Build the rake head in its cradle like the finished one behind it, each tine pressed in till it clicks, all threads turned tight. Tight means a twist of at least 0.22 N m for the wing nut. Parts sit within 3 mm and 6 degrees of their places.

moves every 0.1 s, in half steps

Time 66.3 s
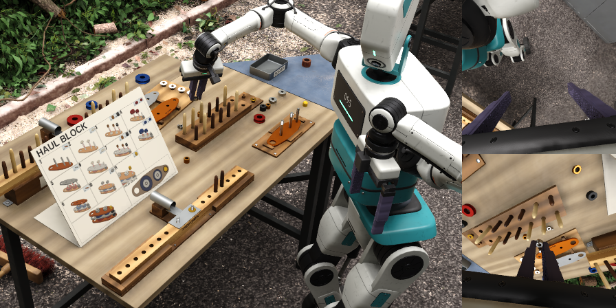C537 R484792704485592536406498467014e550724732 L590751529500600499521500402128e648702485

R502500373500496500500
R502506373500496500500
R502512371498496499500
R504514372498496499500
R503516374500496500500
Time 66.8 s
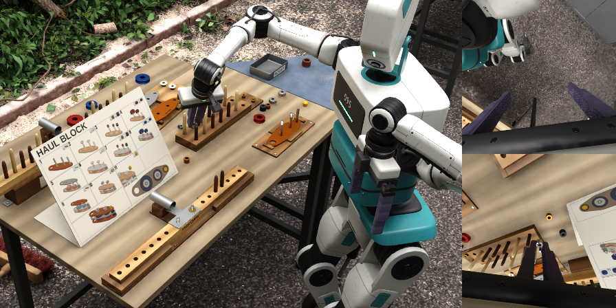C537 R484794668485592535407498463014e533723712 L590751529500600499521499402128e649702486

R503520374
R503522374500498500500
R505524375500498500500e468510389
R505526375500498500500e477512384
R505528375
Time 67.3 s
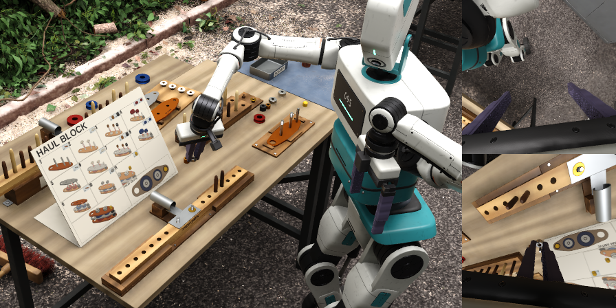C537 R485801633485592537407500463014e522727681 L590750529500600499521499402128e648702485

R505528375499496502500
R505528379501496503500
R504528390502498501500
R504524406
R502518430
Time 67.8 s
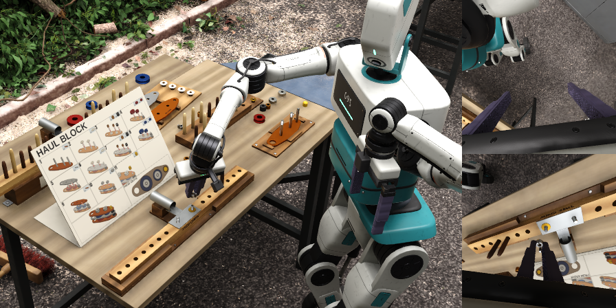C537 R486808603485591538408501461014e525733648 L590751528500600499521499402128e648701485

R499510456
R499506481
hold
hold
hold
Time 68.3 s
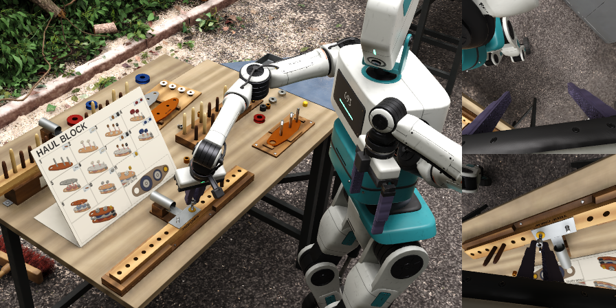C537 R486809599484591537408500461014e528735641 L590751529500600500521500402128e648702485

R498502499
R497506496
R499512497
R500514500
R499514502
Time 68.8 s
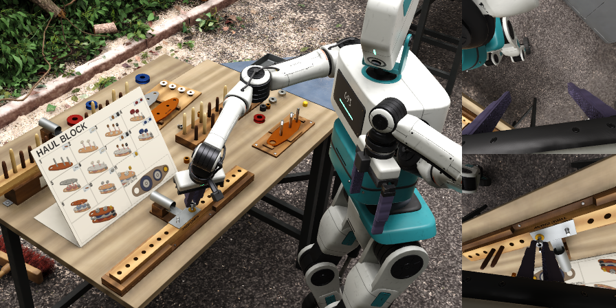C537 R486812599484591537408500461014e528736640 L590751529500600500521500402128e648702485

R500514500
R500512500
hold
R498502499
hold
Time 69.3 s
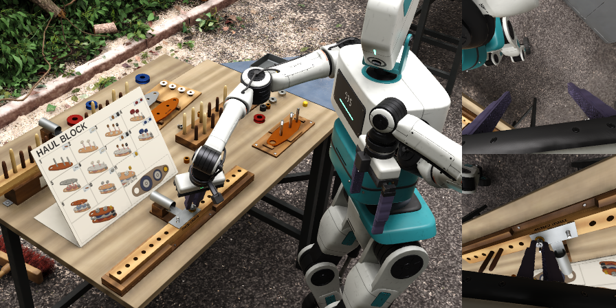C537 R486814599484591537408500461014e529737640 L590751529500600500521500402128e648702485

hold
R500500500
hold
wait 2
R500500500500500500510
R500500500500500500507
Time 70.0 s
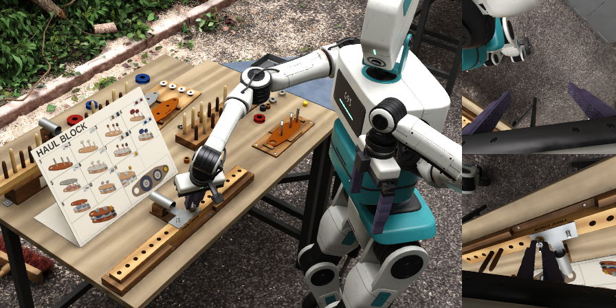C537 R486814599484591537408500461016e529737640 L590751529500600500521500402128e648702485

hold
hold
R500496500
R500486500
R500476500499496497500
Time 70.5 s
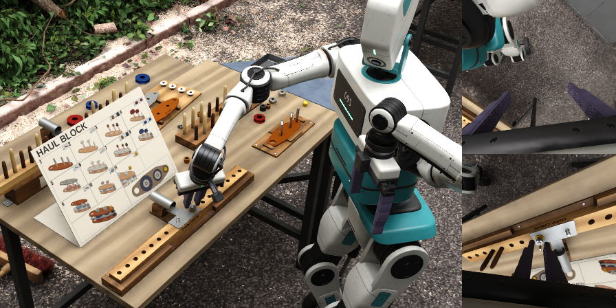C537 R486812599484591537408500461021e528736640 L590751529500600500521500402128e648702485

R504476497497490494500
R507484495493480487500
R513494493488466480500
R516500491481454476500
R522502489476442473500
